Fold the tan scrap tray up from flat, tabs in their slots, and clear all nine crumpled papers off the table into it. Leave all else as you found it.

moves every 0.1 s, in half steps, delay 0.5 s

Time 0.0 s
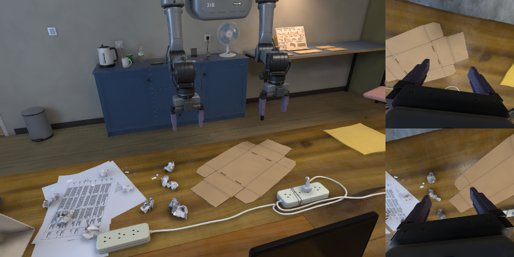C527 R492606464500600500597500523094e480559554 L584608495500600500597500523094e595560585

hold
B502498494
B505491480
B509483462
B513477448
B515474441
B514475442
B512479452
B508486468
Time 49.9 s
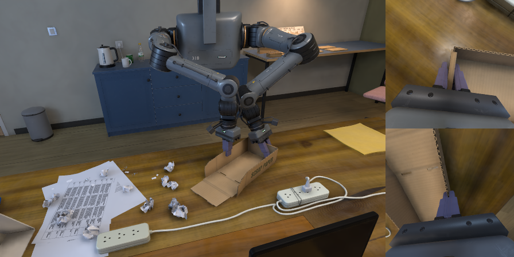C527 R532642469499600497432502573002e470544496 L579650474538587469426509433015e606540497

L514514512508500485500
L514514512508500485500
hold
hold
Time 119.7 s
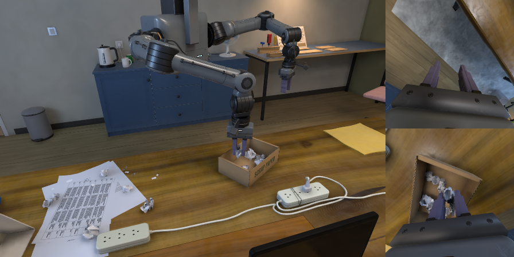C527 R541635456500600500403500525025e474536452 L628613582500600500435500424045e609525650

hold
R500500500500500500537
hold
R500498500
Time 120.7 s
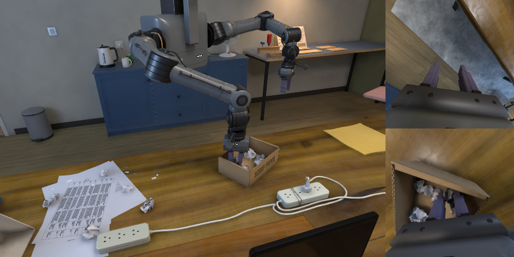C527 R538647454500600500403500525029e473543452 L628613582500600500435500424045e609525650

R500490500
R505470503e504474499
R515442508e507462499
R507426507
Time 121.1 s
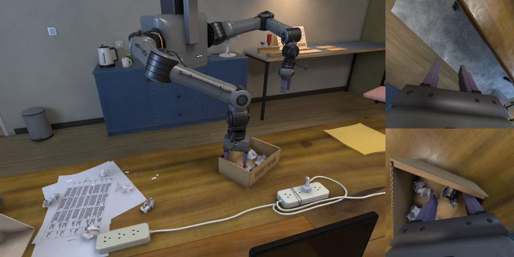C527 R538647454500600500403500525062e473543452 L628613582500600500435500424045e609525650

R482428500
R445450490501502501500
R415478480
R398496476
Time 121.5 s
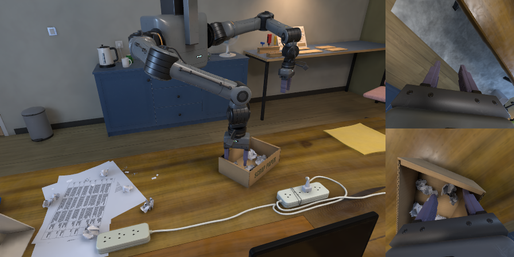C527 R539642455500600500403501525062e473540452 L628613582500600500435500424045e609525650

R394502475e402492486
R395502473
R397504475
R394508477
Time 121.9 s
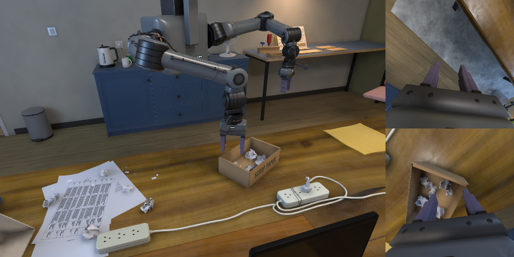C527 R535629454501600500403501525062e467532450 L628613582500600500435500424045e609525650

R393508480
R395508479
R396508478500502500500
R394508477
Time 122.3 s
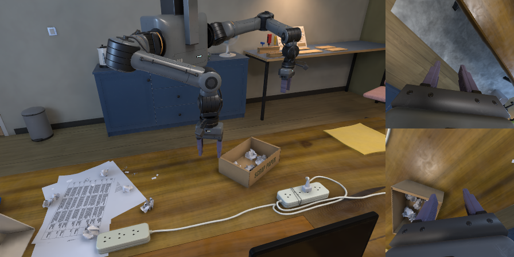C527 R512629449500600500403500526062e445531447 L628613582500600500435500424045e609525650

R392508479
R395510479
R396510478
R395508479
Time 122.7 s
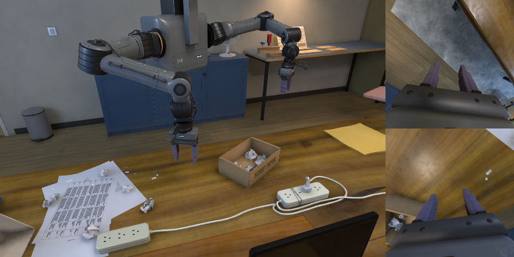C527 R486631443501600500403500526062e421533449 L628613582500600500435500424045e609525650

R395508479
R395508479499502501500
R395508479e446518557
R396508478
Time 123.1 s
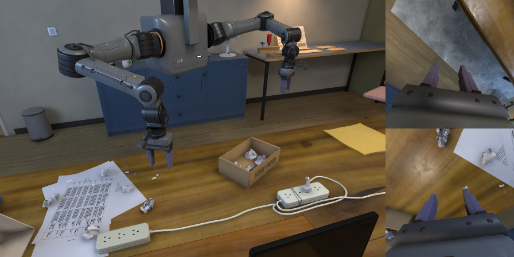C527 R463633438501600500404501526062e400536458 L628613582500600500435500424045e609525650

R396508478
R394508477
R394508477
R395508479501502501500
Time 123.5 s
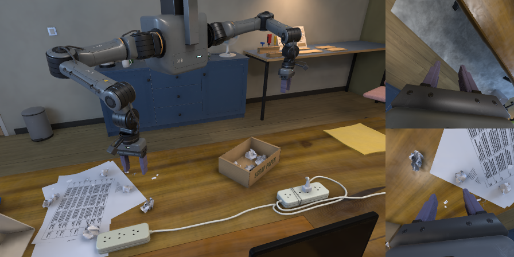C527 R439634434500600500404500527062e384539470 L628613582500600500435500424045e609525650

R396508478
R396508478
R394510477
R395512479
